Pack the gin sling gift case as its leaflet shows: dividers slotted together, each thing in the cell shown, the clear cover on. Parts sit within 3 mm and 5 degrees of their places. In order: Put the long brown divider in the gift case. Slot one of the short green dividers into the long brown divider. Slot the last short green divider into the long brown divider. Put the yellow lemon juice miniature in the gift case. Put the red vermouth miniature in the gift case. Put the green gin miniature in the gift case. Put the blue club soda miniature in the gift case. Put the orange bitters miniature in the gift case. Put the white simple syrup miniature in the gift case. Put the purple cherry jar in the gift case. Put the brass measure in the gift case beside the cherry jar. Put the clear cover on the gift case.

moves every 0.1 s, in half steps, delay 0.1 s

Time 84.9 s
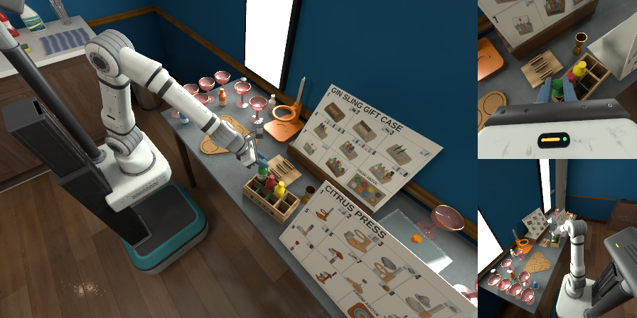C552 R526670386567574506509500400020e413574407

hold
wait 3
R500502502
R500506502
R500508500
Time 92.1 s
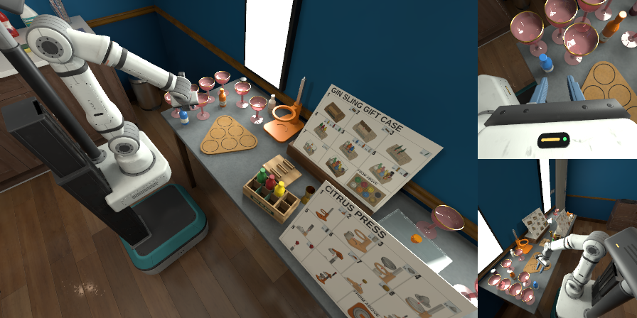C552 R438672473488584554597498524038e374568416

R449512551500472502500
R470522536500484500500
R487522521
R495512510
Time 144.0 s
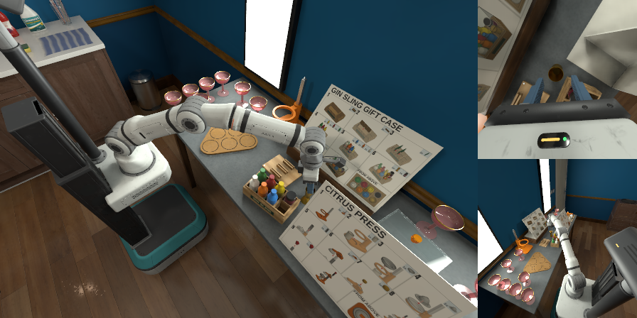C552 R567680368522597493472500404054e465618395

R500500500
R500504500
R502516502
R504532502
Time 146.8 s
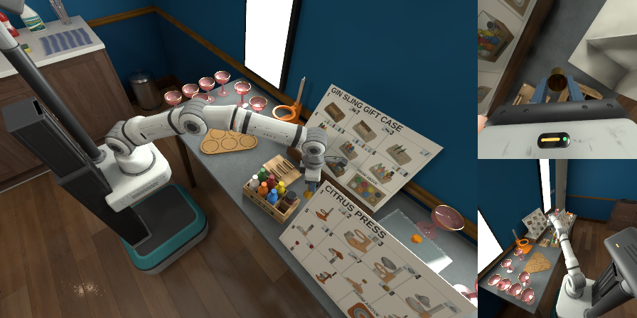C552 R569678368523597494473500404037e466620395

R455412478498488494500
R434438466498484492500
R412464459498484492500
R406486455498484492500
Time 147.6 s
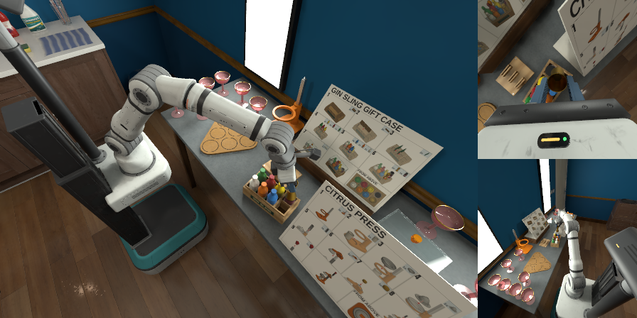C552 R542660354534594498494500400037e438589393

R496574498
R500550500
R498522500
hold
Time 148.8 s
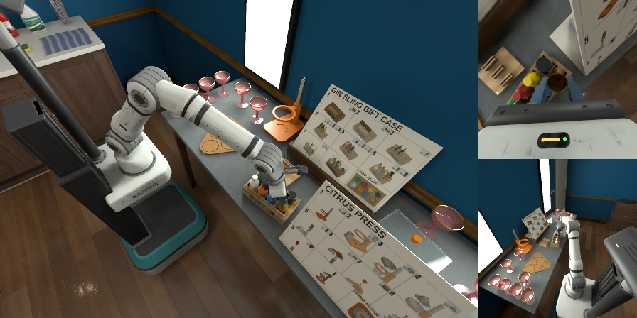C552 R540676353535594498497499400037e438591391

R494504502
R496500502500500502500
R502502500500500506500
R508506498501500510500
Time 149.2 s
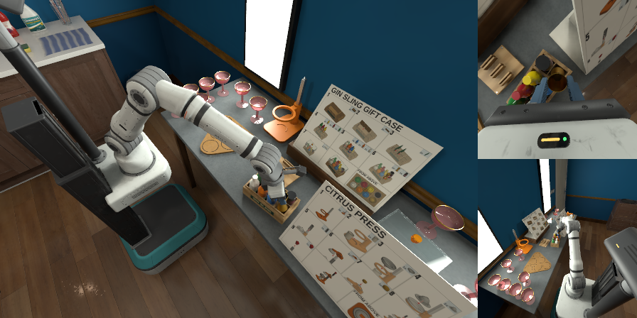C552 R539677353534594498497499400037e438590391

R508508498501500510500
R506508500499500510500
R506506500499500510500
R508506500499500510500
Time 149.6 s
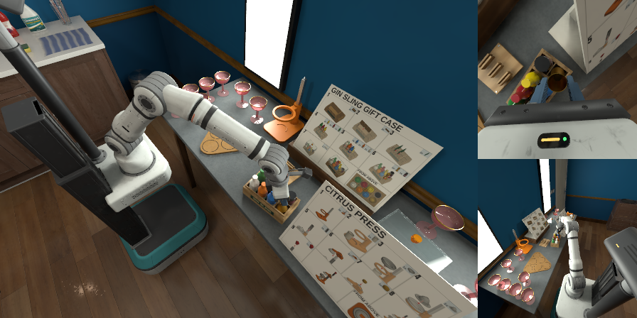C552 R540679353527596498497499400037e442594390

R508508498500500508500
R504508500500500504500
R502510500
R500512500
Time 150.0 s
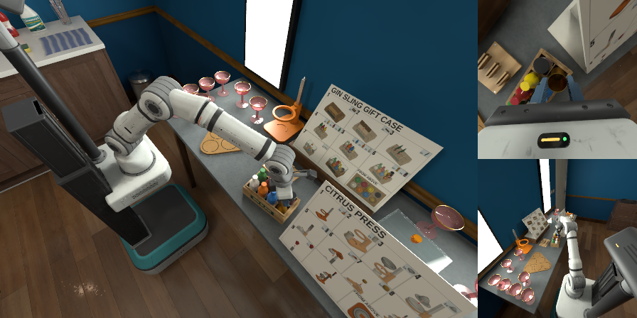C552 R542680353523597499497499400037e446597389

R500512500
R500510500
R500510500
R500512500
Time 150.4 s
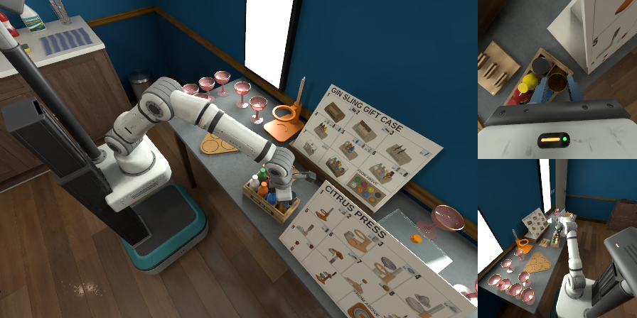C552 R542683353523597499497499400037e446598389

R500512500
R500510500
R500510500
R500512500
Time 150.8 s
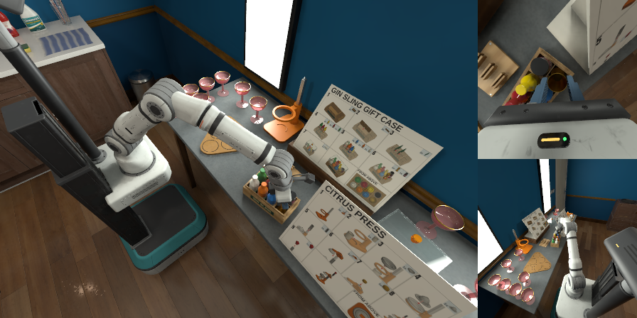C552 R542685353523597499497499400037e447598389

R500512500
R500512500
R500510500
R500510500
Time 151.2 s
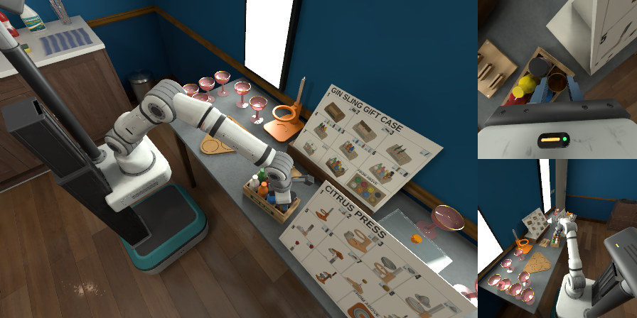C552 R542688353523597499497499400037e448599389

R500510500
R500508500
R500506500
hold
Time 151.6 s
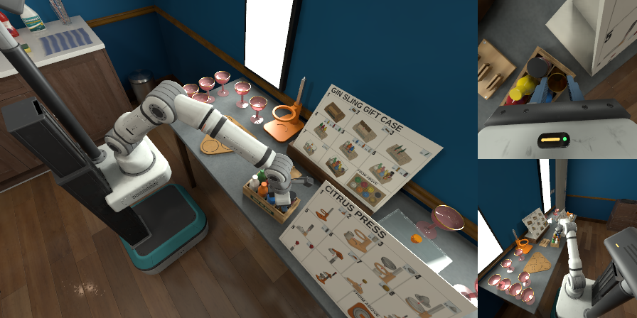C552 R542690353523597499497499400037e448600388

hold
R500500500500500502514
R500500500500500502506
hold
R498500500
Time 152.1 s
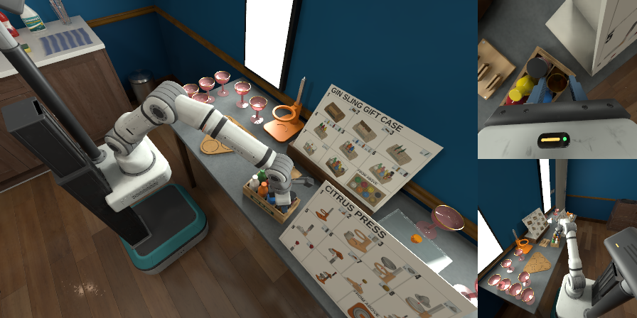C552 R542690353522598498497499400043e448600388

R498498500
R496480498
R492456496500502498500
R475434483498510498500
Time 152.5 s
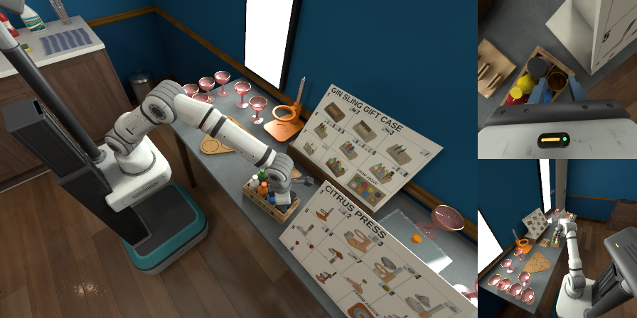C552 R541688353522598499497499400043e448600388

R454426465498518498500
R435436446496526496500
R421454434494532496505
R414468427494536496500
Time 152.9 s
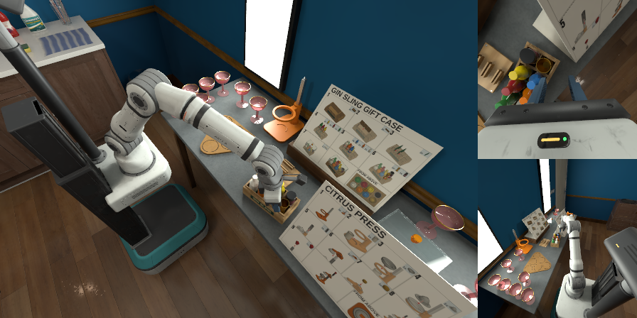C552 R531674344524597493482497402043e439591389

R412472425494536496500
R412474425492536496500
R412474427492536498500
R412472427492536498500
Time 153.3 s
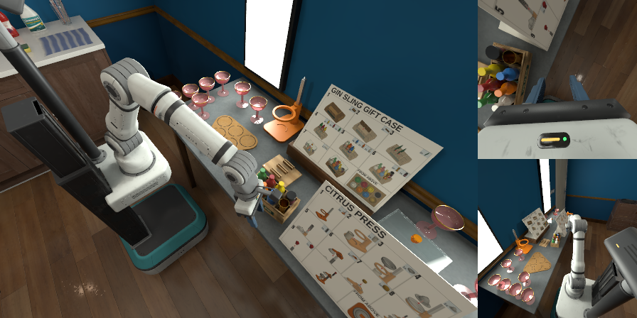C552 R512668328525595482457494410048e426583389

R412472427494536496500
R412472427494536496500
R412474427492538496500
R410474427492538496500
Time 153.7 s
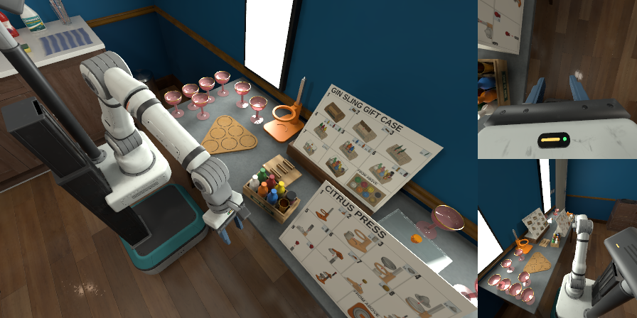C552 R493662313522594472435492425048e415579389

R410472427492536496500
R414472429494534496500
R419476434494534498500
R435480446494528498500
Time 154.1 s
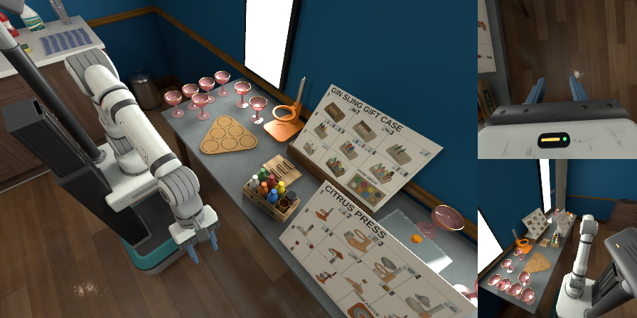C552 R475657298516591463417492445048e407576388

R454486461496520498500
R475492479498510500500
hold
hold
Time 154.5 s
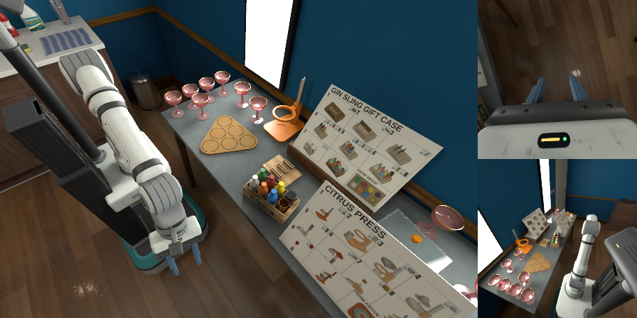C552 R466654291513590459411492455048e404576387

hold
hold
B498500500
B495500500
B495500500
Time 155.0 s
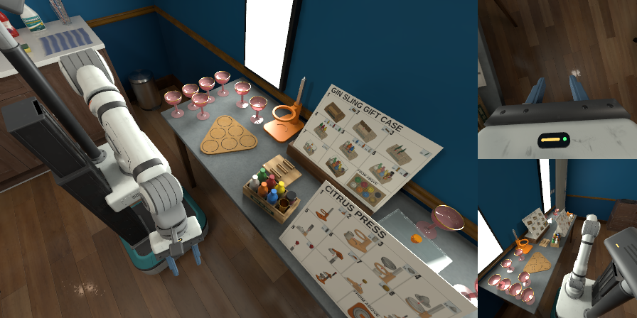C552 R466654291512590459411492455048e404576387

B498500501
B500500506
B500500513
B500500523
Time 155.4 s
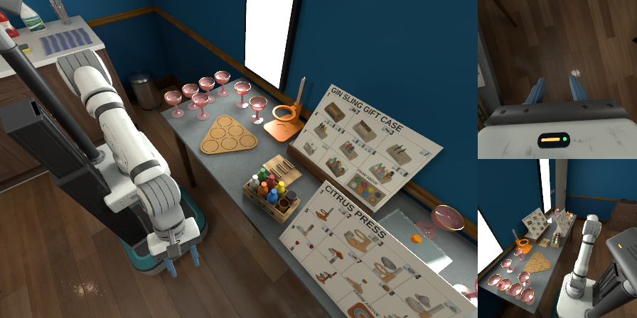C552 R465654290512590459411492455048e403576386

B500500533
R502500502 B499500542
B499499552
R500500500 B499499561
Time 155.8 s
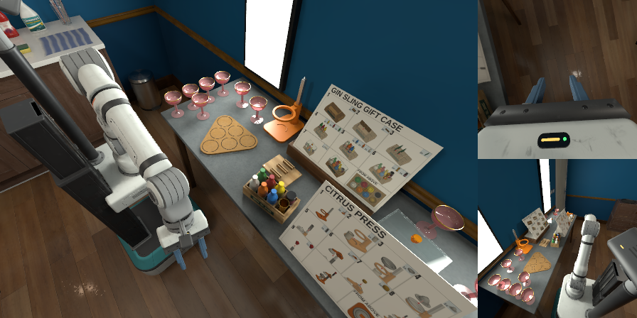C552 R472654296515590459414492450048e404576388

R502498504 B500499570
B499498579
B499498586
B500497595
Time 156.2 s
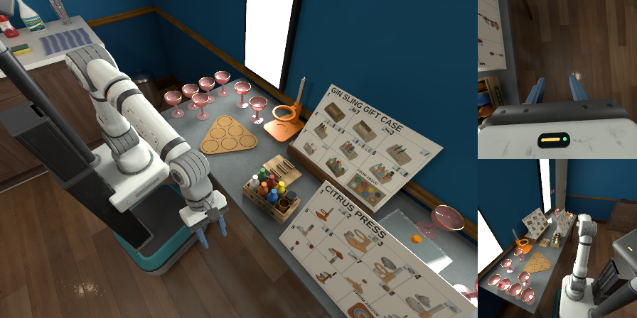C552 R485654310520590462421492440048e406576393

R502500502 B500497601
B500496608
B500495612
B500494615
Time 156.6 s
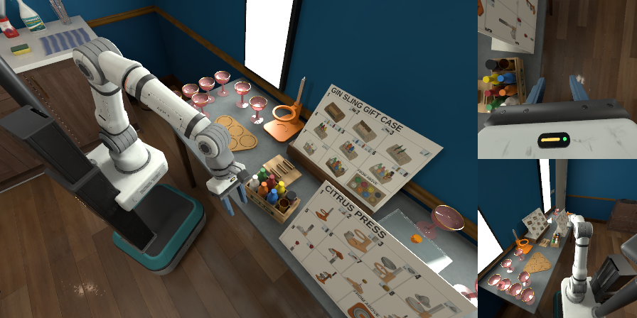C552 R501654336527590466434492425048e407576402

B500492619
B499491622
B499490626
R500500502 B498489627
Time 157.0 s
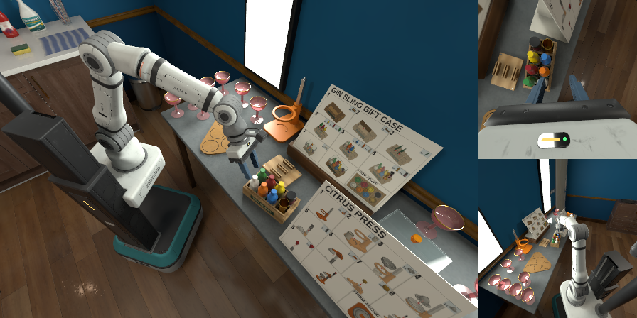C552 R513654369534590473453492412048e407576412

B496486623
B495486617
B498489611
B497486609
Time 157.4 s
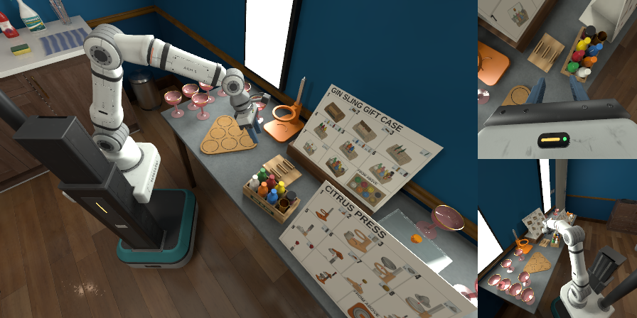C552 R518655410540590484480492402048e404576422

B496483599
B500489588
B501486589
R504500498 B499483583
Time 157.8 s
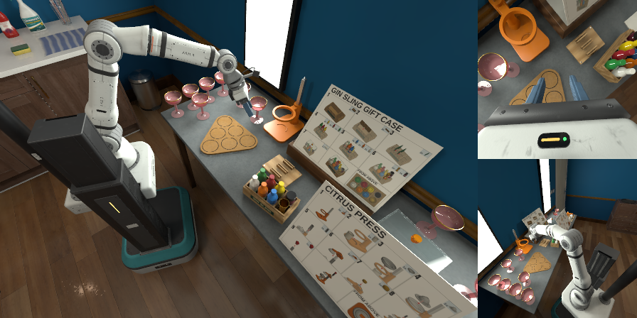C552 R510654449543590495505492401048e398576430

B501486579
B502485578
B501482569
B503484564
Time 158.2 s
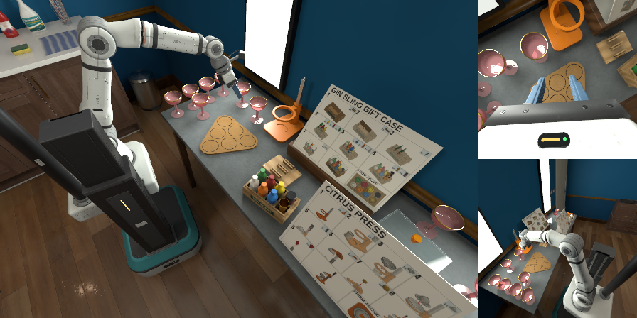C552 R500653475544590503524491403048e394576435

R494496502 B504483560
B502480550
B503481541
R498498498 B503481533
